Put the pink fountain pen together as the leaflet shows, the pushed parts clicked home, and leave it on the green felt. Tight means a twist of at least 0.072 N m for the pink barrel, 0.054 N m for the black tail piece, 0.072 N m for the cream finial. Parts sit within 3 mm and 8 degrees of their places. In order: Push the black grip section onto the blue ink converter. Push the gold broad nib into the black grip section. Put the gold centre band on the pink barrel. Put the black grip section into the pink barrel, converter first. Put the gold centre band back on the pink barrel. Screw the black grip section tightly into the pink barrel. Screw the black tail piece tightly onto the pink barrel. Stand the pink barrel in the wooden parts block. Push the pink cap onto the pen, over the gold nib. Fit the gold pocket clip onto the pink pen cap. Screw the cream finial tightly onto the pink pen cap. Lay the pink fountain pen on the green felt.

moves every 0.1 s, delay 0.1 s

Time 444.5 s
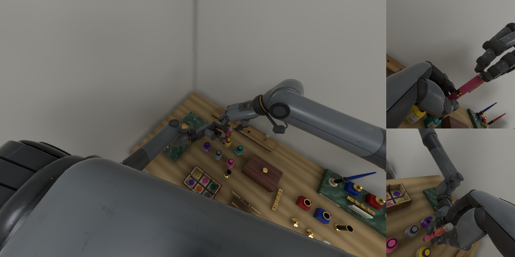C560 R537628321501600500403501523025t516526624i525567625m506568625r487540567e619568252 L537649324587501450450502413008t516466623i525441625m506441624r486458556e429621262 E520560

hold
R499499500t500503500i500497500m500497500 Lt503478492i499514495
R499499499500500501500t500505500i499495500m500495500 Lt503476491i499515494m500511495
Ri499494500m500495500
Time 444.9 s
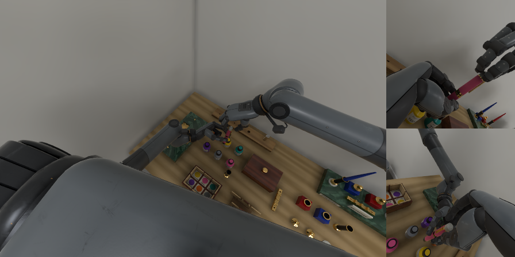C560 R537627321501600500403501523022t516527624i525566625m506566625r487540567e619568252 L537649324587501450450502413008t516466623i525442625m506441624r486458556e430621261 E520560

Rt500505500i499494500m500495500
Rt500504500i499494500m500495500
Rt500504500i499494500m500495500
Rt500504500i499494500m500495500
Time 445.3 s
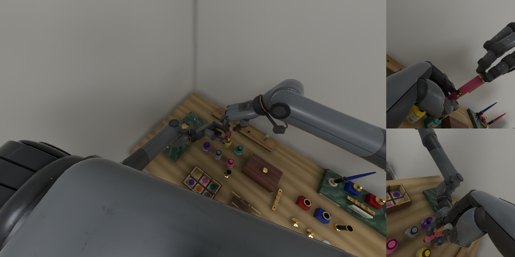C560 R537627321500600500403500523010t516533624i525559625m506560625r487540567e619568252 L537649324587501450450502413008t516466623i524442625m506441624r486458556e429621262 E520560

Rt501500500i500499500m500495500
Rt501506498i500496498m500498498
Rt502516494i499491496m500494496r500500497
Rt503525491i499488495m500492495
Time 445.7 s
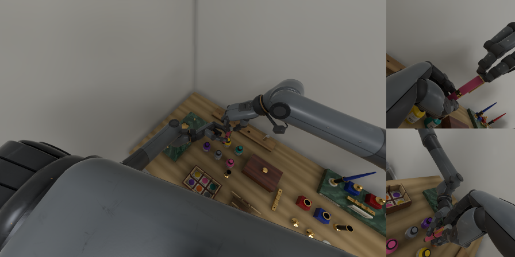C560 R537627321500600500403500523008t517533624i524557625m506557625r487540567e619568252 L537649324587502450450502413008t516466623i524442625m506441624r486458556e429621262 E520560

Rt502519493i499490496m500493496r500500497
Rm500492496r500500497
Rr500500497
Rt502517494r500500497
